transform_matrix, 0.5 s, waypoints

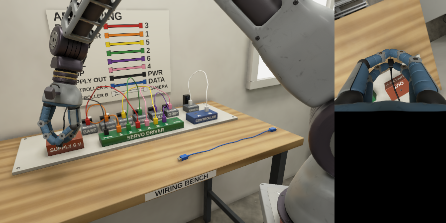R 905 -108 116, 10 30 -95, 94 28 19, 0, tips 18 -5 145, 18 4 145, -18 14 146, -18 -11 146. Camera 481 345 376, 24 -91 -34, -97 -24 -4
matrix: -0.322 0.941 0.105 0.905 0.912 0.278 0.302 -0.108 0.255 0.193 -0.947 0.116; gripper: 0.000; thumb: 0.018 -0.005 0.145; index: 0.018 0.004 0.145; middle: -0.018 0.014 0.146; ring: -0.018 -0.011 0.146

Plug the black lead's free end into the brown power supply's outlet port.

matrix: -0.489 0.858 0.155 0.910 0.868 0.496 -0.005 -0.121 -0.081 0.132 -0.988 0.119; thumb: 0.018 0.021 0.128; index: 0.018 -0.032 0.117; middle: -0.018 -0.027 0.119; ring: -0.018 0.029 0.118
